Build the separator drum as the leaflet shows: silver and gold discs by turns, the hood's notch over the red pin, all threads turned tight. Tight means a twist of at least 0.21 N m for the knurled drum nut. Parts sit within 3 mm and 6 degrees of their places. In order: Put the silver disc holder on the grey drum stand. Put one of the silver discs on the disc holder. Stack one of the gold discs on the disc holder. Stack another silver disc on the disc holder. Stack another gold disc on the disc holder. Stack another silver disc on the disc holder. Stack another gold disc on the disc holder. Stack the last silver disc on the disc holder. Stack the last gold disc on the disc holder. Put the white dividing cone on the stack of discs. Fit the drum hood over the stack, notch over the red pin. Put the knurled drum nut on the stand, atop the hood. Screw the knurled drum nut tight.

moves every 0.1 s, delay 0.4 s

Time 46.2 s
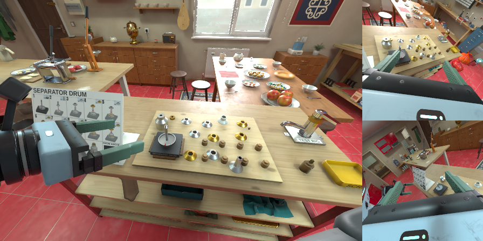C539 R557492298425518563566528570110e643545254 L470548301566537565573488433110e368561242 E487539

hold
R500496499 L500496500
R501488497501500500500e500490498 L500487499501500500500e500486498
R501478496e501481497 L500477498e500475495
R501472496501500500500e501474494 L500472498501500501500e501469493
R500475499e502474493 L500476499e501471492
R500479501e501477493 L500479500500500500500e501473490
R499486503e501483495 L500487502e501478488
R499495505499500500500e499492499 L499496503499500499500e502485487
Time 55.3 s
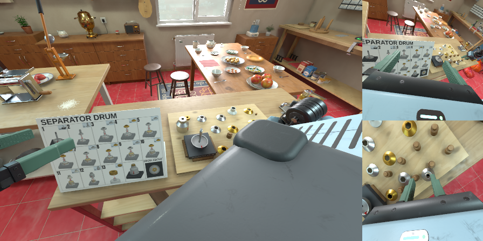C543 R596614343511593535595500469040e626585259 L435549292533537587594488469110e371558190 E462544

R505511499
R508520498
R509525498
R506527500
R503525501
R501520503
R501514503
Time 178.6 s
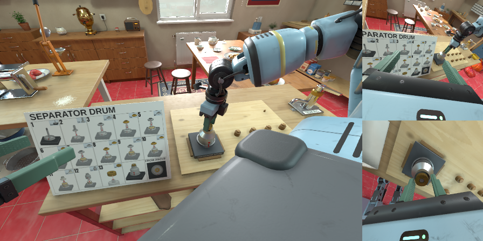C543 R528597343499600499552501585041e595510323 L440547285533537587594488469110e373558187 E462544

R500500500501447501500e504509501
R500500500501447500500
R500500500501447500500
R500500500501447501500
R500501500501448501500
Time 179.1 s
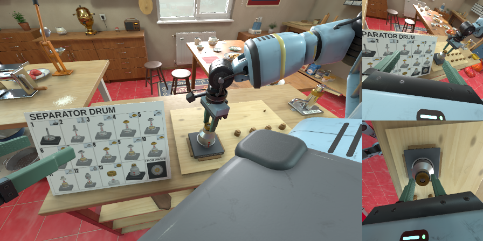C543 R528597343499600499449500586041e598515324 L440547285533537587594488469110e373558187 E462544

R500500500501448500500
R500500500501447500500
R500500500501447501500
R500500500501447501500e504507500
R500500500501450500500
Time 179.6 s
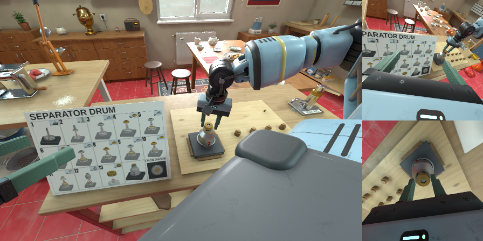C543 R528597343499600499400499506041e599517324 L440547285533537587594488469110e373558187 E462544

R500500500500469500500
R500500500500489500500
R500500500
R500500500500500500477
hold
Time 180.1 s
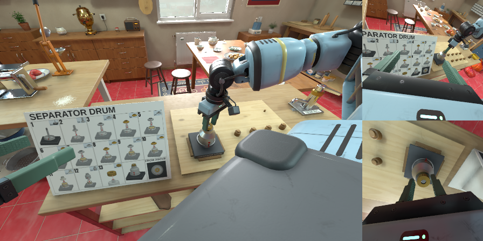C543 R528597343499600499430498429041e600519325 L440547285533537587594488469110e373558187 E462544

hold
hold
R501500501500504500500
R501500501500522499500
R501500501500541499500
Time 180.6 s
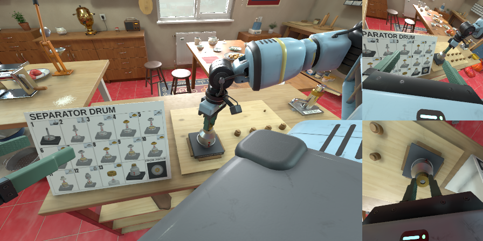C543 R528597343499600499431498427029e600519325 L440547285533537587594488469110e373558187 E462544

R501500502499551499500e499498500
R501500502499554499500
R501500502499554499500
R502500502499554499500
R502500502499554499500
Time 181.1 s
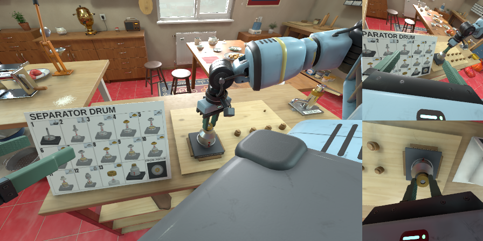C543 R528597342498600499405498469029e600518325 L440547285533537587594488469110e373558187 E462544

R502500502499554499500
R502500502499554498500e498496500
R503500502499554498500
R503500501499554498500
R503500501498553498500
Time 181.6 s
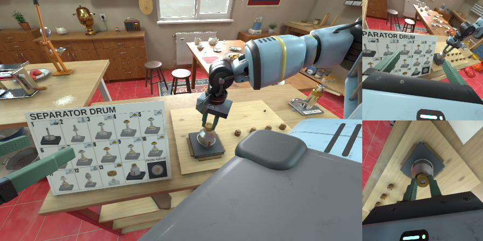C543 R527597343498600499421499562029e599515324 L440547285533537587594488469110e373558187 E462544

R503500501498553499500
R503500501498554499500
R503500500498554498500
R503500500498554498500
R503500500498554499500e497494499
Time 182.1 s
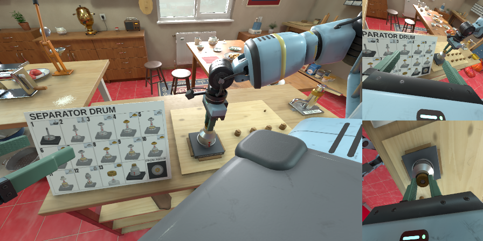C543 R527597343498600499507501600029e597513324 L440547285533537587594488469110e373557187 E462544

R503500500498554499500
R503500500498554499500
R502500500498554499500
R502500500498554499500
R502500500498554500500
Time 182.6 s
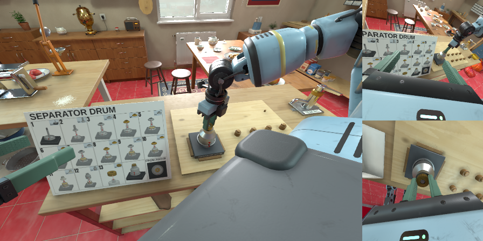C543 R527598343498600500587501550029e595508323 L440547285533537587594488469110e373558187 E462544

R502500500498554500500
R502500500499553499500e493489497
R501500500499553499500
R501500500498554499500
R501500500498554499500
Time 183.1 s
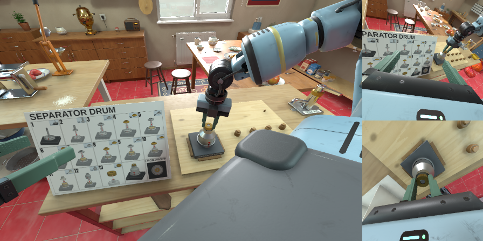C543 R528598343498600499590501456029e591502322 L440547285533537587594488469110e373558187 E462544

R501500501498550499500
R501500501499531499500
hold
hold
hold
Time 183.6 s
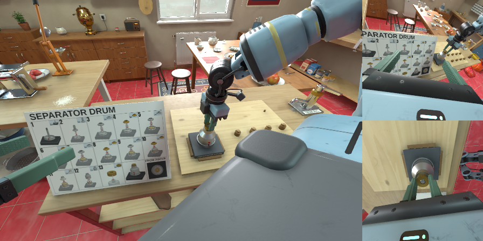C543 R528598343498600500515500401029e585495320 L440547285533537587594488469110e373558187 E462544

R500499501500479500512
R500499501500457500500
R501500501501447500500
R501501500501447500500
R500500499501447500500
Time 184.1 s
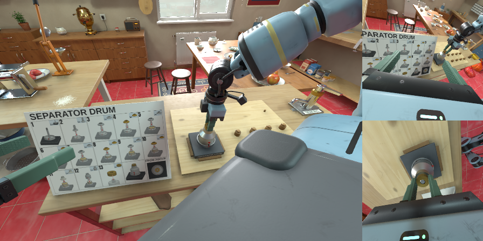C543 R528598343498600499516500401031e585495320 L440547285533537587594488469110e373557187 E462544

R499500499501447500500
R500501499501447500500
R500500500501447500500
R500500500501447501500
R500500500501447501500
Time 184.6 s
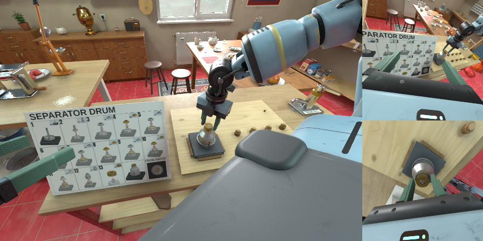C543 R528597343499600499591501459041e591503322 L440547285533537587594488469110e373557187 E462544

R500500500501447500500
R500500500501447500500
R500500500501448501500
R500500500500447501500
R500500500501447500500
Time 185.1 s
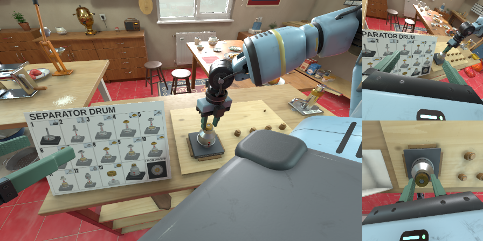C543 R528597343499600499585501553041e595508323 L440547285533537587594488469110e373557187 E462544

R500500500501447500500
R500500499501447501500
R500501500501447501500
R500500500501447501500
R500500500501447500500e502508502
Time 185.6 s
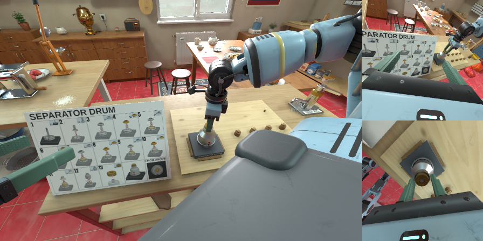C543 R528597343499600499503501600041e597512324 L440547285533537587594488469110e373557187 E462544

R500500500501447500500
R500500500501448500500
R500500500501448500500
R500500500500447501500
R500501500500447501500
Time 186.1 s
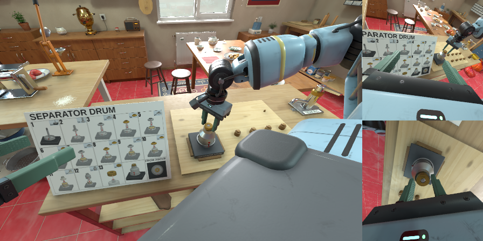C543 R528598343499600499419500558041e598516325 L440547285533537587594488469110e373558187 E462544

R500500500501447501500
R500500500501447500500
R500500500501451500500
R500500500501469500500
R500500500500488500500
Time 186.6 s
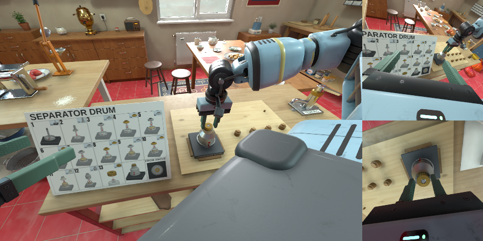C543 R528598343499600499406498465041e599518325 L440547285533537587594488469110e373558187 E462544

R500500500500498500500
R500500500500500500477
hold
hold
hold
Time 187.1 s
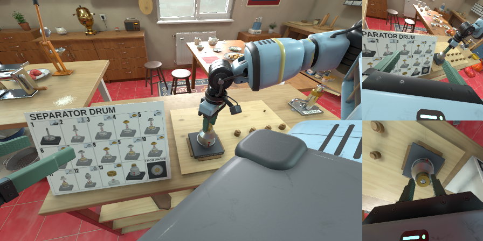C543 R528598343499600499433499426041e599519325 L440547285533537587594488469110e373558187 E462544

R501500501500504500500e502504500
R501500501500523500500
R501500501499543499500
R501500501499553499500
R501500501499555499500
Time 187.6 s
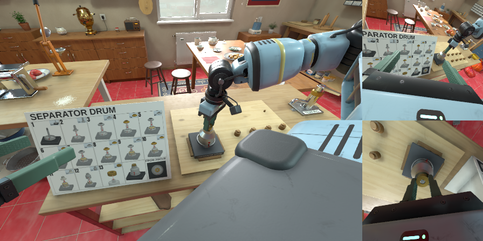C543 R528598343499600499432499427029e600519325 L440547285533537587594488469110e373558187 E462544

R502500501499556499500
R502500501499556499500e501497499
R502500501499556499500
R502500501499556499500
R502500501499556499500
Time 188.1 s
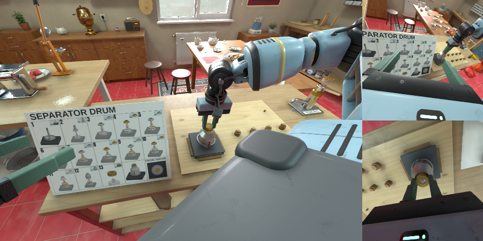C543 R527598343499600499400499508029e599517325 L440547285533537587594488469110e373558187 E462544

R502500501499556499500
R503500501498555499500e498496499
R503500501498555499500
R503500501498556498500
R503500501498556498500
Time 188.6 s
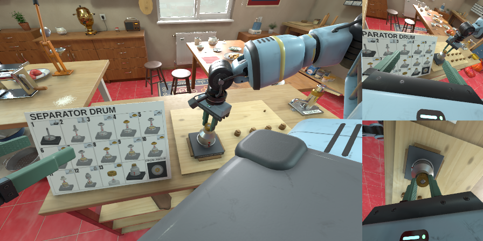C543 R527598343498600500455500589029e598515324 L440547285533537587594488469110e373558187 E462544

R503500500498556499500e497494499
R503500500498556499500
R502500500498556499500
R502500500498556499500
R502500500498555499500
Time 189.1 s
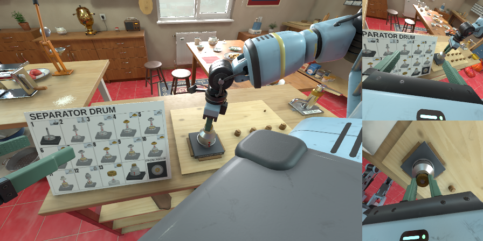C543 R527598343498600500552501586029e597511324 L440547285533537587594488469110e373557187 E462544

R502500500498555500500e496493498
R502500500498556500500
R502499500498556500500
R502499500498556500500
R501499500498552499500
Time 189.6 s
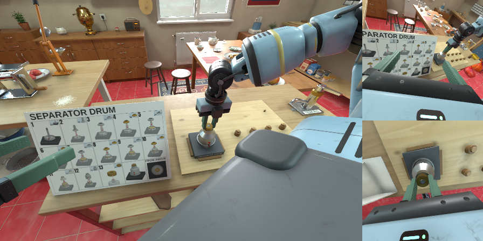C543 R527598343499600500600501502029e593506323 L440547285533537587594488469110e373558187 E462544

R501499500499535499500
R501500500500515500500
hold
hold
R500500500500501500521
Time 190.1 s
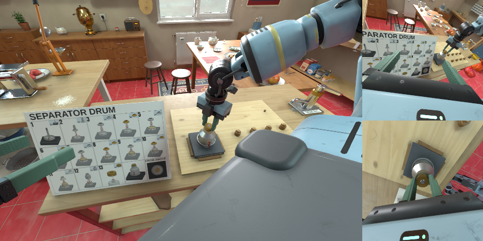C543 R528598343499600499566500425032e589500322 L440547285533537587594488469110e373557187 E462544

hold
hold
hold
R500499500
R500494500
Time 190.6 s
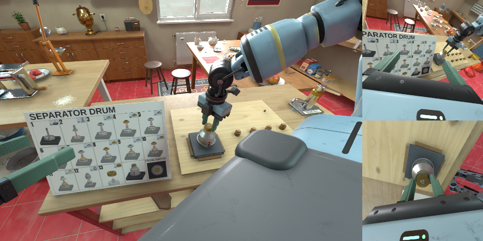C543 R528598343499600499563500423052e589500322 L440547285533537587594488469110e373557187 E462544

R500487499
R501475496
R502465493
R505460484e520492481
R508460475
R509466470
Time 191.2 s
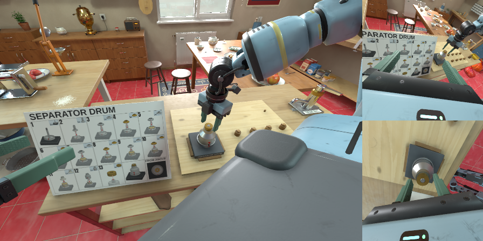C543 R528594342499600499563500422052e591498319 L440547285533537587594488469110e373557187 E462544

R509474471499500500500
R507483478
R505490486
R502495493
hold
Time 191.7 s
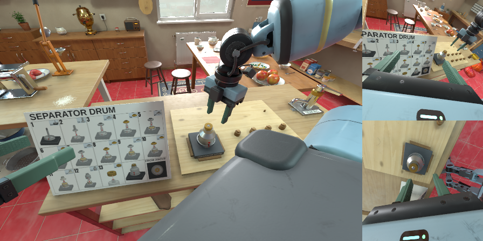C543 R531574331499600500563501422052e602494307 L440547285533537587594488469110e373558187 E462544

hold
hold
hold
hold
hold
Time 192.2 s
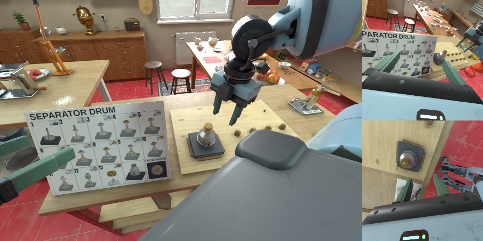C543 R533570326499600499563500422052e605494305 L440547285533537587594488469110e373558187 E462544

hold
hold
hold
hold
hold
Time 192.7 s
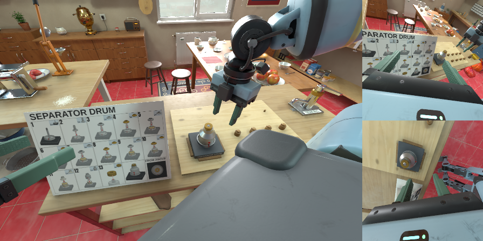C543 R533570326499600499563500422052e605494305 L440547285533537587594488469110e373558187 E462544

hold
hold
hold
hold
hold
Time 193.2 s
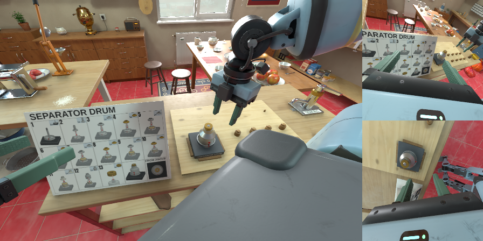C543 R533570326499600499563500422052e604494305 L440547285533537587594488469110e373558187 E462544

done
